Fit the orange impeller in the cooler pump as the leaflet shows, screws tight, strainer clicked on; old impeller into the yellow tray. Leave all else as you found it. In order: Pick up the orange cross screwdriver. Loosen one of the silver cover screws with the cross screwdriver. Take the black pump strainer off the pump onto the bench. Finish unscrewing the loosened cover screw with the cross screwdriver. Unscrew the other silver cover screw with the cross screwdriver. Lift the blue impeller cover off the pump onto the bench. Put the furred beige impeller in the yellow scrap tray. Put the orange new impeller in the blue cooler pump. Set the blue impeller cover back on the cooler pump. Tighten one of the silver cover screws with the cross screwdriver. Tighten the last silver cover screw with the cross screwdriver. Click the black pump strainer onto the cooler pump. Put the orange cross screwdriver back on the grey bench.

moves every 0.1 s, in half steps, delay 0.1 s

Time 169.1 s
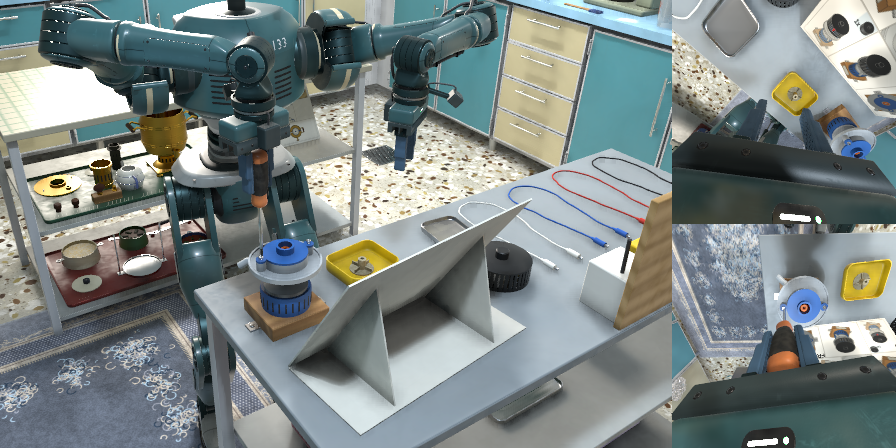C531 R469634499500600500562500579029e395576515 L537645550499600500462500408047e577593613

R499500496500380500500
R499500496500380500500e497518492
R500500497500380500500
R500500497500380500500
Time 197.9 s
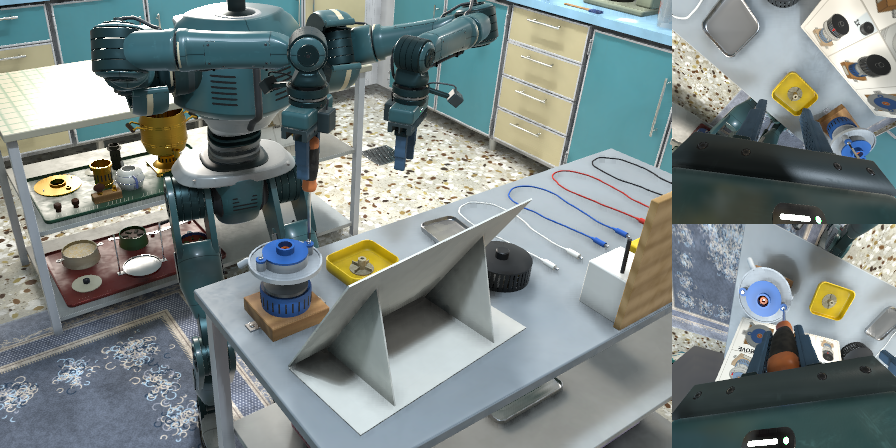C531 R490634513500600499527500596029e414581515 L537645550499600500462499408047e577593613

R499500496500380500500
R500500497500380500500e503516494
R500500497501380501500
R500500497500380500500
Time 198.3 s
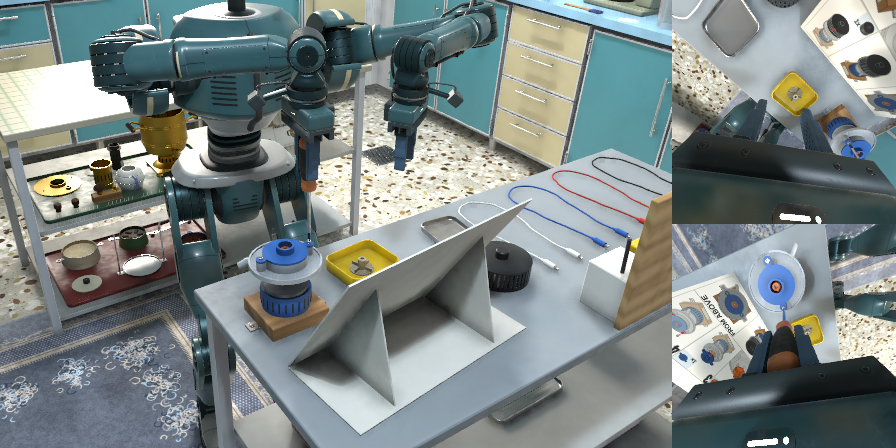C531 R489634512500600500444501583029e414586513 L537645550499600500462500408047e577593613

R501500496500380500500
R503500497500380500500
R504500499499382501500e507510499
R504500499499382501500
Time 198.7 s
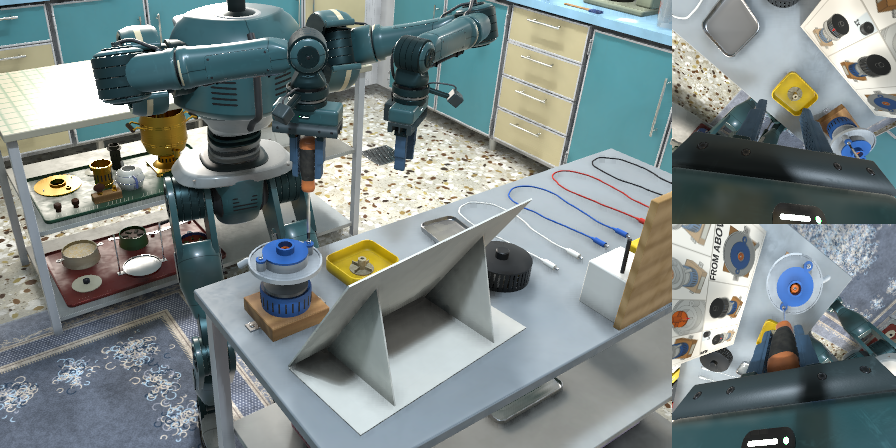C531 R490634512500600500401500510029e415590512 L537645550499600500462499408047e577593613

R504498499500380500500
R503500500501380501500
R503500500501388501500
R501500501500428500500
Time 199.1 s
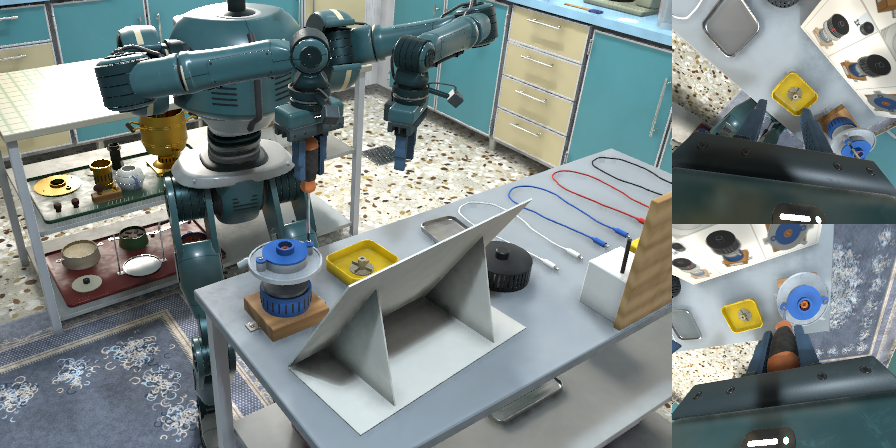C531 R491634511500600500427500431029e416593511 L537645550500600500462500408047e577593613

R501500501500472500500
hold
hold
R500508500
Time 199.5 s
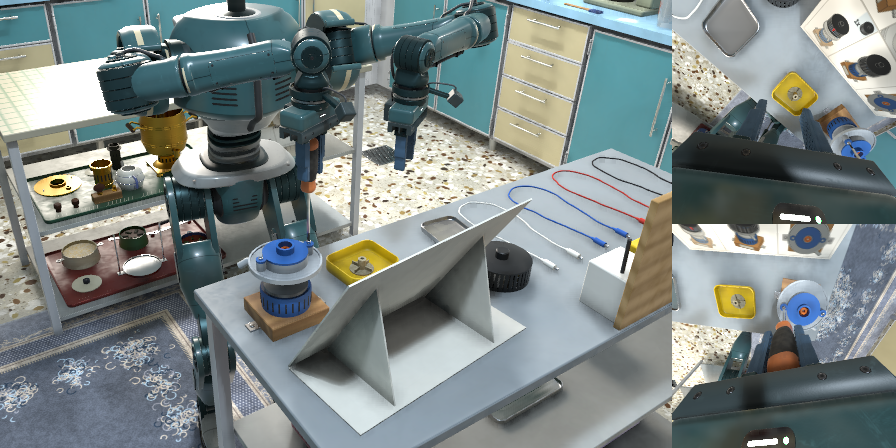C531 R491634511500600500444500417029e417594511 L537645550499600500462499408047e577593613

R500514500500508500500
R500510500500548500500e494494500
R497508500500592500500
R497508500500616500500
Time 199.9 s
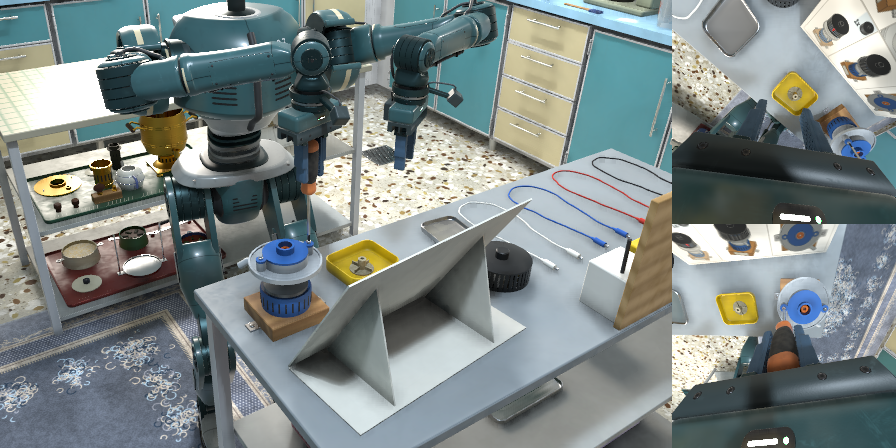C531 R491635511500600499427500432029e417594511 L537645550500600500462499408047e577593613

R497508500500620500500
R496508501500620500500
R496508501501622499500
R497508503501622499500
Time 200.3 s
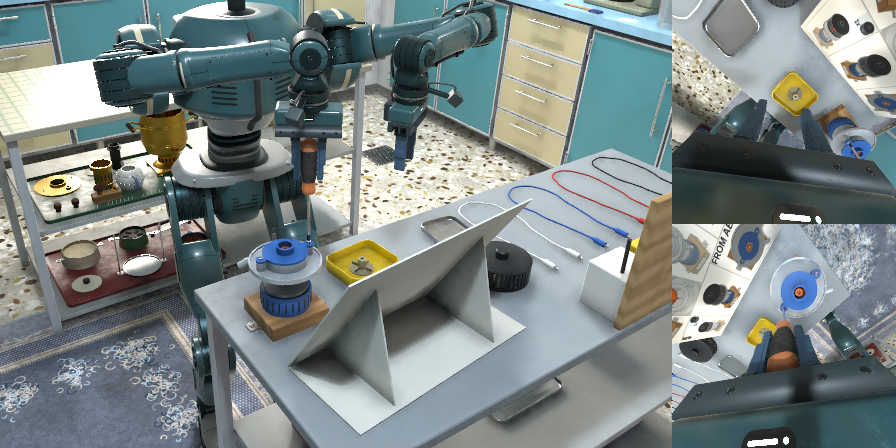C531 R490635511500600499402500522029e415590511 L537645550500600500462499408047e577593613

R497508503501620499500e493482504
R499508504500620500500
R500508506501622499500
R501508504501622499500
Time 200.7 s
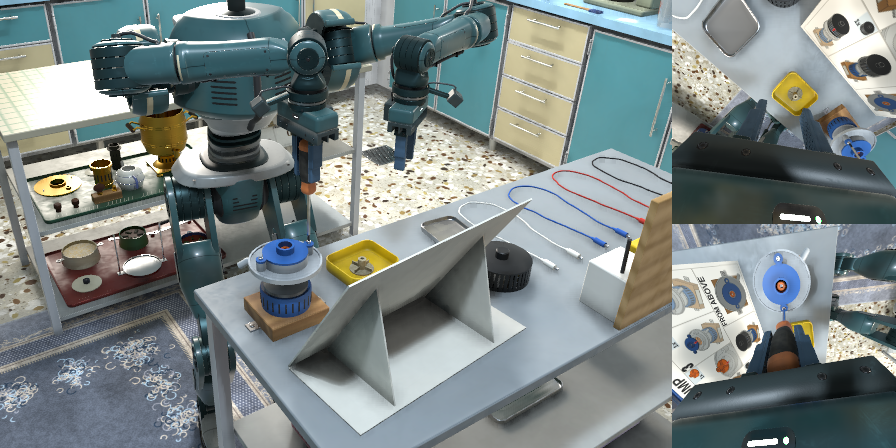C531 R489635512500600499444501583029e414587512 L537645550500600500462499408047e577593613

R501508504501622499500
R504508504501620499500
R504508504501620499500
R504508504501622499500e501478510
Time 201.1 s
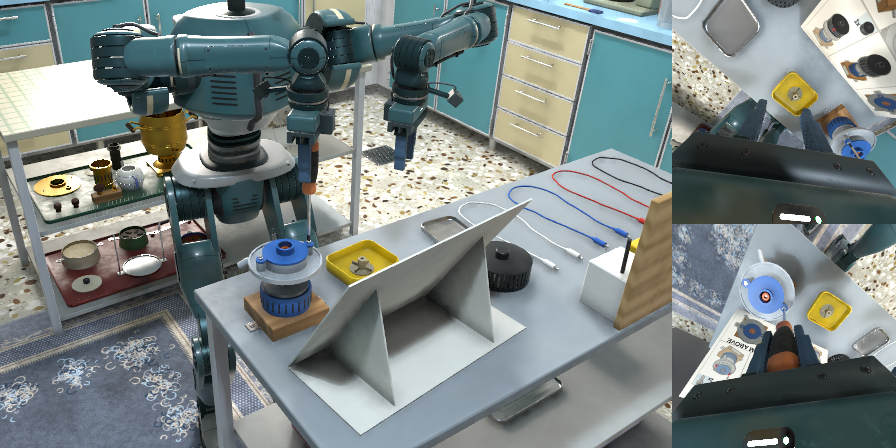C531 R489635513500600499527501596029e414584514 L537645550500600500462499408047e577593613

R506508503501622499500e501474513
R506508503501620499500e503478511
R507508501501620499500
R506508500501622499500
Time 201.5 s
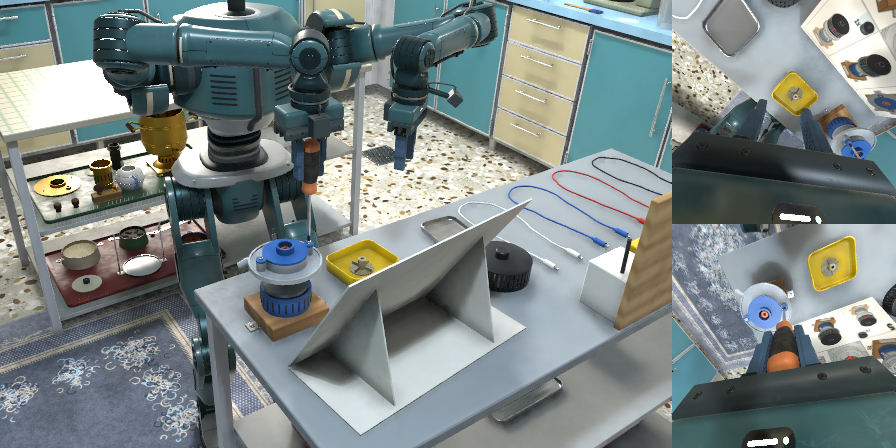C531 R490635513499600499591501541029e415579516 L537645550500600500462499408047e577593613

R506508500500622497500
R504508499500622497500
R506508497500612497500
R504508499501572499500
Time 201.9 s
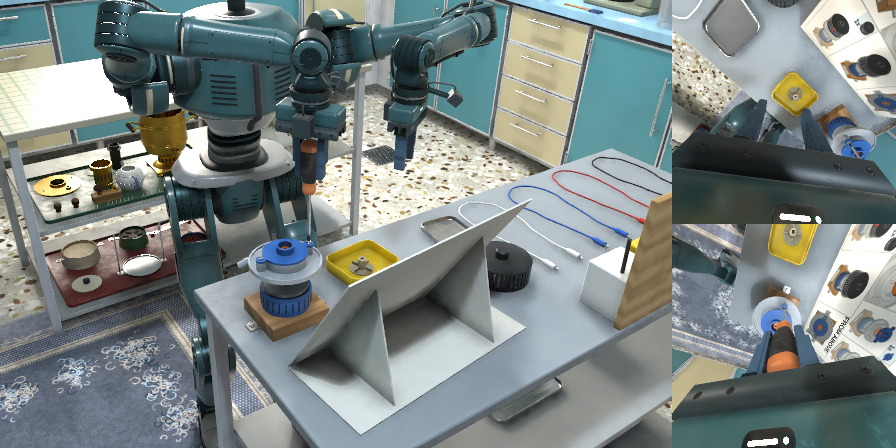C531 R491635513500600499590500457029e416574519 L537645550500600500462499408047e577593613

R504506499501530499500
hold
hold
hold
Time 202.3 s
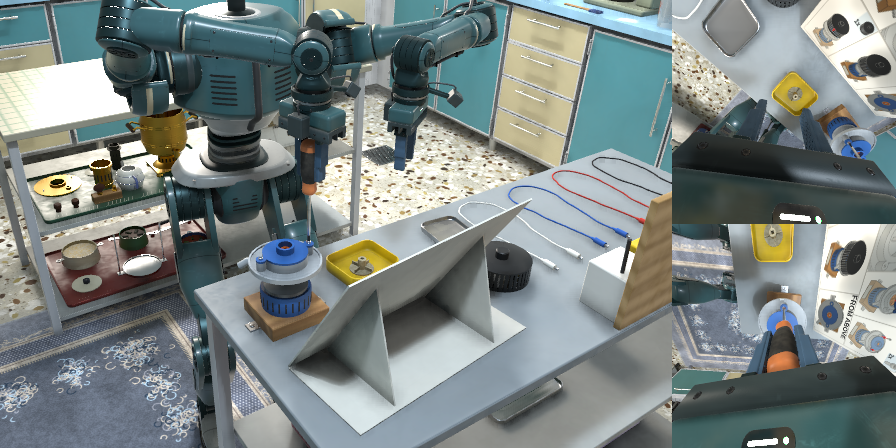C531 R491635513499600500579500438029e417573520 L537645550500600500462499408047e577593613

R501500501
R501494501500492497500
R501492501501452499500
R500494503501408499500
R496500501500386500500
